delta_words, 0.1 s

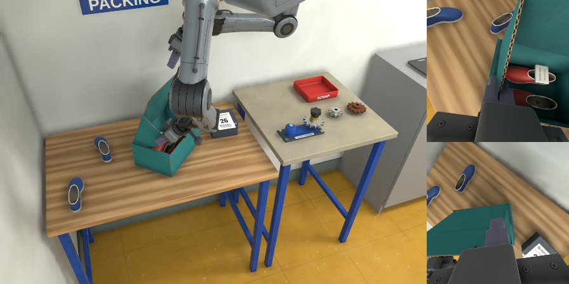R -163 726 1316, -44 90 5, 36 13 92, 0. L -200 915 1073, -64 72 27, 38 -1 93, 6. Base. Camera 1083, 0 65 76, 100 0 0

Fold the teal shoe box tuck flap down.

R left 27 up 1 near 43 tipnear 2 ccw 2 open 1 L right 0 tipaway 0 close 6
